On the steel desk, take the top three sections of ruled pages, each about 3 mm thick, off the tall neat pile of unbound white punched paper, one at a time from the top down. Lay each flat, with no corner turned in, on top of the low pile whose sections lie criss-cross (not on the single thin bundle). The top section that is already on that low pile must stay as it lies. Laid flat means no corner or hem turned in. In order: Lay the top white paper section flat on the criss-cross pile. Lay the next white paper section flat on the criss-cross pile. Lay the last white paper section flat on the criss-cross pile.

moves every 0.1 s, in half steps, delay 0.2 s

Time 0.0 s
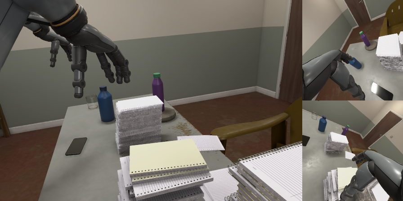C520 R470529363500600499548500588096t517487622i529606624m506607625r482607621e431542283 L403527476501600501451501413096t517513622i529394623m506393625r482393621e304504456

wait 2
R503500503501500498500
R511500507501500496500
R515502512502500494500
R523502516503500490500e508504508 Le500500500
R527500522503500488500e511506513
R533500525504500485500e510506511
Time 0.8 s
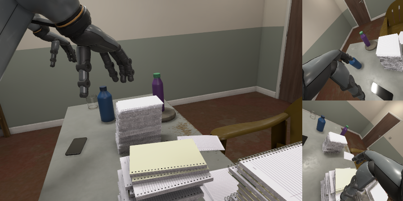C520 R474529366505600500548497588096t517487622i529606624m506607625r482607621e432542284 L403527476501600501452501413096t517513622i529394623m506393625r482393621e304504456

R540502529505500481500e511506513 Le500504500
R545500535504500478500e512504516 Le499502502
R547498540505498474500e514502516 Le501500502
R549496540504498470500e514504518 Le500498500
R553494543502496468500e515504521 Le500500500
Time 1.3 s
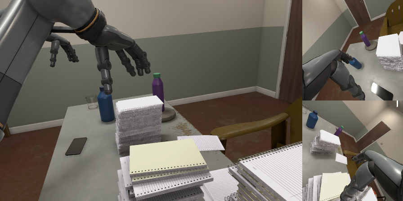C520 R486529375523597504545485588096t517487622i529606623m506607625r482607621e436543288 L403527476501600501452501413096t517513622i529394623m506393625r482393621e305504456

R553490549500494463500e517504523 Le500500500
R552486553499494456500e517502523 Le500500500
R549482557498492452500e517502523
R544478559495490449500e518500526
R539472562492488444500e518498527
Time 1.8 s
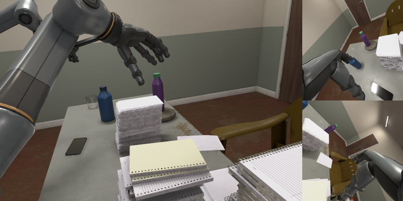C520 R501525389557582506532471590096t517487622i529606623m506607625r482607621e440543295 L403528476501600501452501413096t517513622i529394623m506393625r482393621e305505456

R529468568489484439500e517498529
R520468574486482436500e517498529
R506466578483480433500e516494527
R493466581479476430500e514494526
R477470585475472425500e512492526
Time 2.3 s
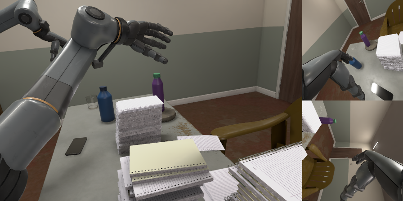C520 R509515408591540510501473596096t517487622i529606623m506607625r482607621e445541303 L403528476501600501452501413096t517513622i529394623m506393625r482393621e305504456

R462480587471470424500e510486525
R449490590467468423500e510488523
R434500590462466417500e509486521
R421502585460466411500e507480520
R413500576459466406500e506480522
